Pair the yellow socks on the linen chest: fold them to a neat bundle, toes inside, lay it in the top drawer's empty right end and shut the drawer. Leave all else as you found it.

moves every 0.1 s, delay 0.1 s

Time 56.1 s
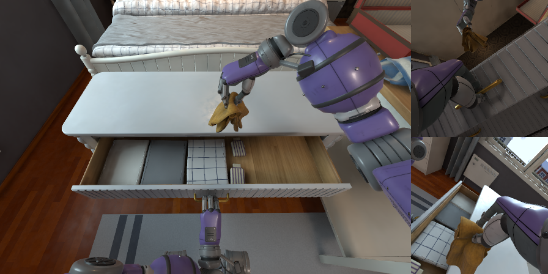C557 R519582331491600501400491503004t516535625i522556627m501552627r487547622e582567281 L506654283500556583500583444000t516456623i521446626m504447625r487443622e445605232 E500556

R535516467499500505500
R535522474499500506500
R534528482500500508500
R534533489500499508500
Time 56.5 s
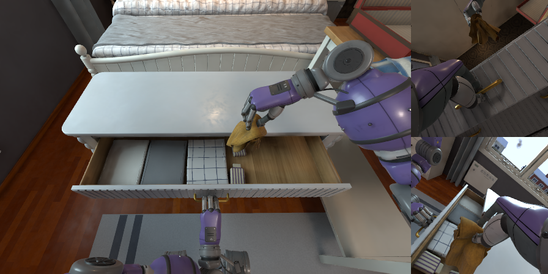C557 R534590318482598501402482503004t516535625i522556627m501552627r487547622e598573262 L506654283500556583500583444000t516456623i521446626m504447625r487443622e445605232 E500556

R534537492500499508500
R531538494500500509500
R527539495500500509500
R522540496500500509500
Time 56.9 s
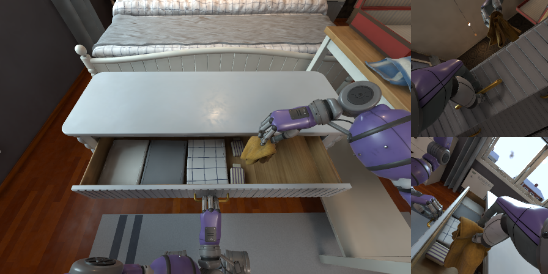C557 R548606315469595501405469503003t516536625i522556627m501552627r487547622e603576248 L506654283500556583500583444000t516456623i521446626m504447625r487443622e445605232 E500556

R515540497500500510500
R509539498500500510500
R507538499501500509500
R508536500501500507500
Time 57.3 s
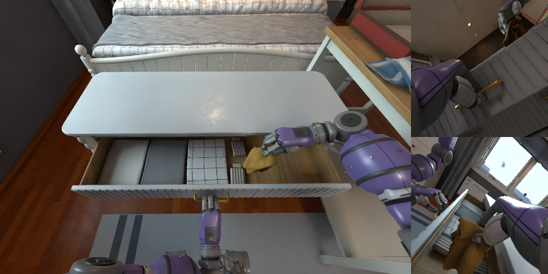C557 R553623314455589501411455503003t516536625i522556627m501552627r487547622e599582244 L506654283500556583500583444000t516456623i521446626m504447625r487443622e445605232 E500556

R511531500500500505500
R514529500500500503500
R517526500500500501500
R518524499
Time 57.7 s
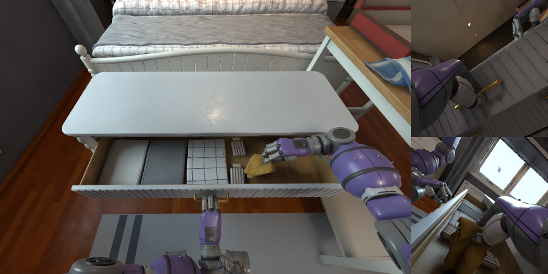C557 R558637314448586502414448503003t516536625i522556627m501552628r487547622e593585248 L506654283500556583500583444000t516456623i521446626m504447625r487443622e445605232 E500556

R519520500500500498500
R520518500500500497500
R521516500500500495500
R521514500500500494500
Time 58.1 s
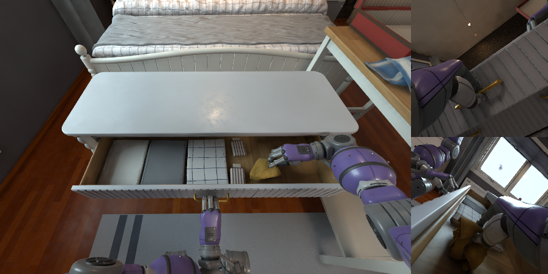C557 R567646314450587502413450503003t516536625i522556627m501552628r487547622e590584255 L506654283500556583500583444000t516456623i521446626m504447625r487443622e445605232 E500556

R521512500500500493500
R521510499500500491500
R521508500500500490500
R520506500500500489500
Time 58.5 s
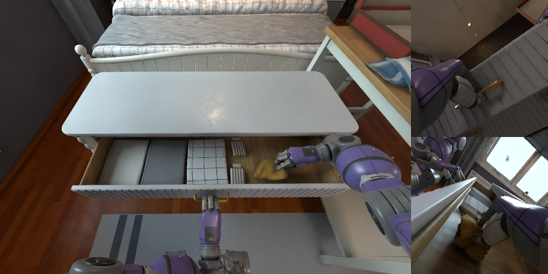C557 R576651314460592501408460503003t516536625i522556627m501552627r487547622e590581260 L506654283500556583500583444000t516456623i521446626m504447625r487443622e445605232 E500556

R518505500500500489500
R515505500500500491500
R511503500500500494500
R507502500500500496500
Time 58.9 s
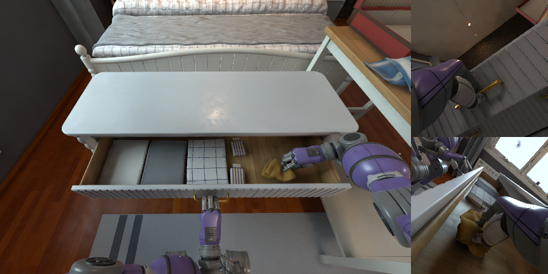C557 R584654314473596501404473503003t516536625i522556627m501552627r487547622e593579260 L506654283500556583500583444000t516456623i521446626m504447625r487443622e445605232 E500556

hold
R501500499500500499500
R500500499
hold
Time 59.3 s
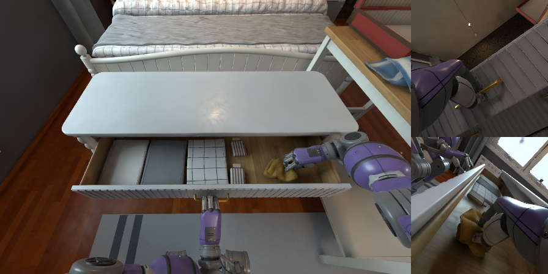C557 R585654314476597501403476503003t516536625i522556627m501552627r487547622e593579260 L506654283500556583500583444000t516456623i521446626m504447625r487443622e445605232 E500556

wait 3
Ri497477489
Rt502524489i498487494m503495495r499508501
Rt500498498i499510500m502513499r499520502
Rt499481499i499524500m502521499r499528500
Rt499476500i499520499m502522499r500520500
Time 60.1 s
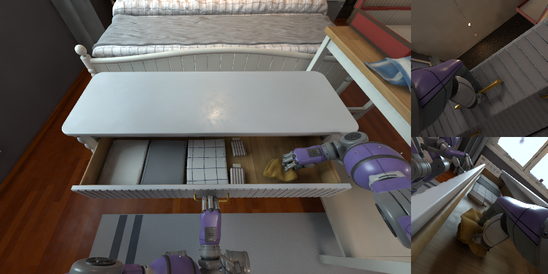C557 R585654314476597501403476503009t516536624i521561626m502559626r486559623e593579260 L506654283500556583500583444000t516456623i521446626m504447625r487443622e445605232 E500556

Rt499476500i499519497m502515498r502510498
Rt500490500i500506498m501510499r501508499
Rt500499500i500502500m500505500
Ri500498501m500502501
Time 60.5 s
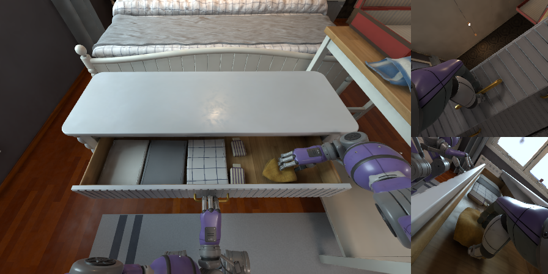C557 R585654314476597501403476503053t515512624i521581625m504579625r487578622e593579260 L506654283500556583500583444000t516456623i521446626m504447625r487443622e445605232 E500556

hold
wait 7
R500497500
R501495500
R502490499 Li499520491m500508496
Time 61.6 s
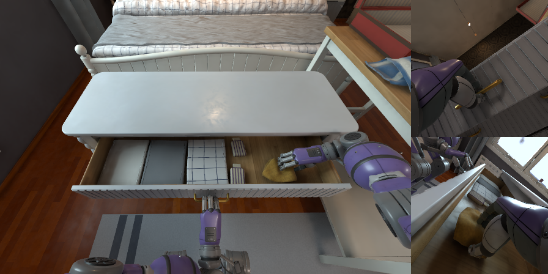C557 R585654314476597501403476503050t515514624i521579625m504579626r487580622e594579259 L506654283500556583500583444000t516456623i521446626m504447625r487443622e445605232 E500556

R503485500
R503481500500501499500e514495488
R502477499500501498500e517493484 Lt504473486
R501470499500503496500
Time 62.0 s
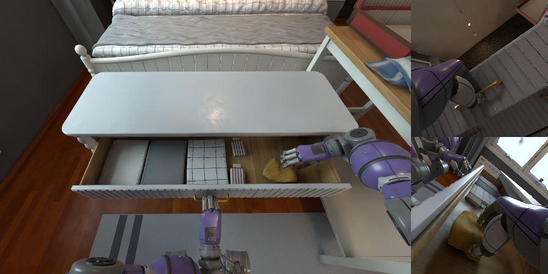C557 R586647314477597501403477504050t515514624i521579625m504579626r487580622e599577253 L506654283500556583500583444000t515456623i518445625m503448625r487443622e445605232 E500556

R499464499499504494500
R496457500499506491500
R493453500499508489500
R490453501499511490500
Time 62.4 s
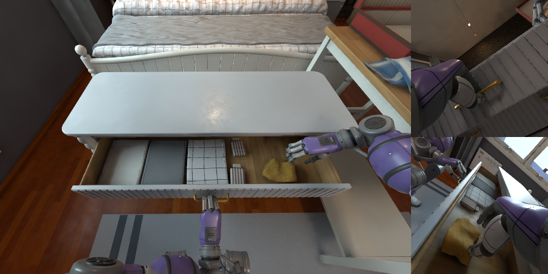C557 R586633314487599501401487510050t515514624i521579625m504579626r487580622e607573245 L506654283500556583500583444000t515456623i518445626m503448625r487443622e445605232 E500556

R488453504499514492500
R485456507499518496500
R483458509499521498500
R483465508499521500500
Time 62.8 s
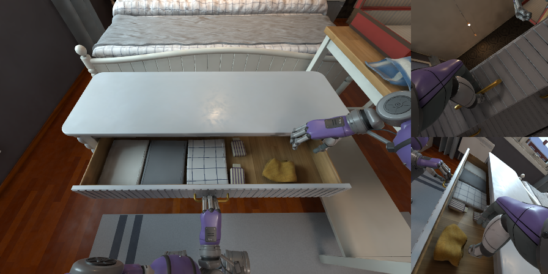C557 R582613316500600501405500530050t515514624i521579625m504579626r487580622e614564239 L506654283500556583500583444000t515456623i518445626m503448625r487443622e445605232 E500556

R485470508500519501500e507488498
R489478506500514501500
R493486503500508501500
R497494501500504501500
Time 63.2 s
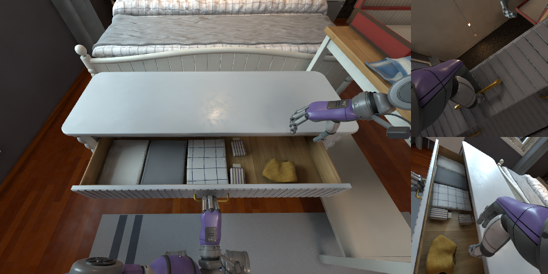C557 R576600320500600500416501555050t515514624i521579625m504579626r487580622e617559239 L506654283500556583500583444000t515456623i518445626m503448625r487443622e445605232 E500556

R499498500 Li502521490
hold
hold
L500498498t502480490i500516494m501506497r500503499
L500498504t500493497i500505498m500502499r500501500
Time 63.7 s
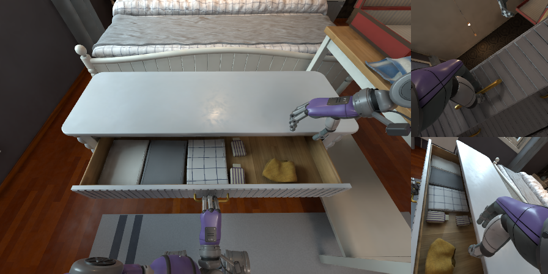C557 R575599320500600500418500558050t515514624i521579625m504579626r487580622e617559239 L506654283500556583500583444000t515456623i520445625m503448625r487443622e445605232 E500556

L500498516t500501500i499499500m500499500r500499500
L500498529t500501500i500497500m500497501r500497500
L500498540t501500500i499495501m500495501r500496500
L499499552t501499499i499492502m499492502r500494501
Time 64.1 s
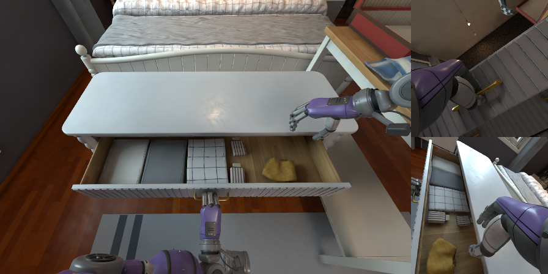C556 R576596324500600500418500557050t515514624i521579625m504579626r487580622e619556244 L508651291499556583500583444000t514460624i519450624m504452622r487445621e447602237 E500556

L499499555t501503499i499488502m499489502r500493501
L499499555t500511500i501480502m499482503r500486501e507493529
L499499554t500514501i501476502m499472504r500485501
L499497553i502474502m499470505r500484502
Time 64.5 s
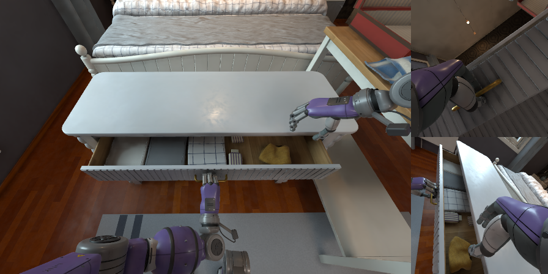C556 R576596324500600500418500557050t515514624i521579625m504579626r487580622e619556244 L508651310499556583501583444000t515463623i519447623m504451620r488443620e449600246 E500556

L499496549i503476502m501472505r500483502
L499497543t500503500i503480501m502476504r500485501
L499497536i503483502m502479504
L500496531
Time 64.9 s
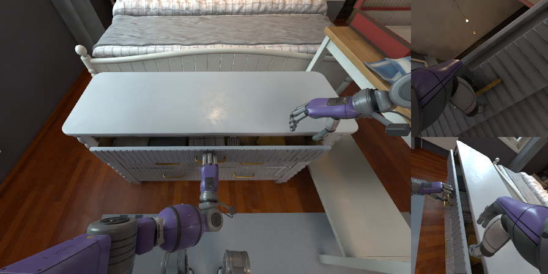C556 R576596324500600500418500557050t515514624i521579625m504579626r487580622e619556244 L507652327499556583501583444030t515474624i521429624m504431623r488425621e453598254 E500556

L500497525i501489502m501486503r500496501
L500497522i501491502m500488503
L500497517m500489503r499499501
L500497513i500492502m500490503r499500501
